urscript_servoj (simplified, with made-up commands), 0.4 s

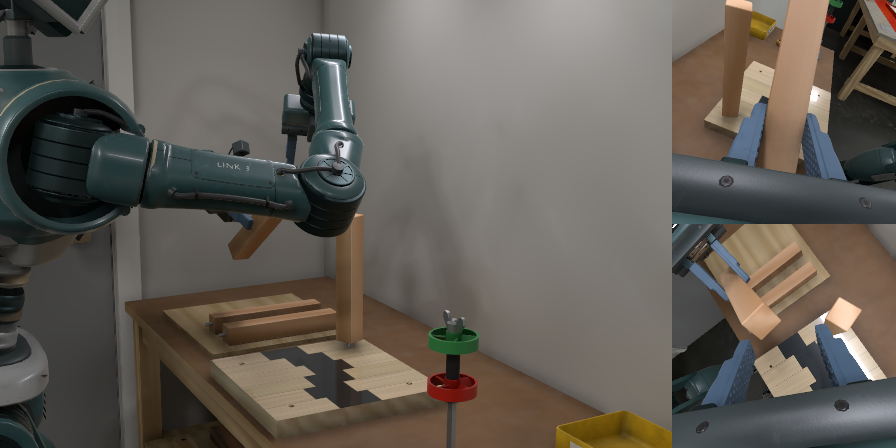R joints 77 14 -51 92 -99 95 3, 482 35 349, 11 50 -86, 93 -37 -10, 58. L joints 20 52 -17 105 -63 67 -58, 444 179 234, 15 -93 -34, -98 -19 7, 34. Torso joints 439. Base. Camera -153 -1319 549, 44 88 -20, 89 -45 0
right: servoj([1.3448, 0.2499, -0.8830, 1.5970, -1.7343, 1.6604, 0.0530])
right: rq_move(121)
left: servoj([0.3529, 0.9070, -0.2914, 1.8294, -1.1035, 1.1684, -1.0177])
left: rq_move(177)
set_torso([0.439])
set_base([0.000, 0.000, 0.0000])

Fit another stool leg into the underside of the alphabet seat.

right: servoj([1.2373, 0.3196, -0.8019, 1.7183, -1.6435, 1.5686, -0.1912])
left: servoj([0.4110, 0.8335, -0.3200, 1.7794, -1.0614, 1.2544, -1.1125])
left: rq_move(254)
